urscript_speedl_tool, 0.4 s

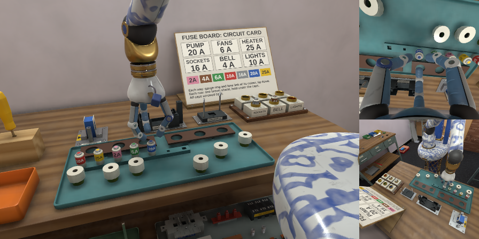R -88 288 544, 0 100 -2, -99 0 15, 32, tips 0 -24 147, 21 12 146, -20 12 147. Base. Camera 371, -2 43 90, 100 4 0

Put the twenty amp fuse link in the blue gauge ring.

speedl(in_tool([-0.001, 0.001, 0.059, 0.00, 0.00, 0.00]), a=5)
rq_move(214)
set_thumb([0.000, 0.013, 0.000])
set_index([-0.010, -0.006, 0.000])
set_middle([0.010, -0.008, 0.000])
set_base([0.000, 0.000, 0.000])
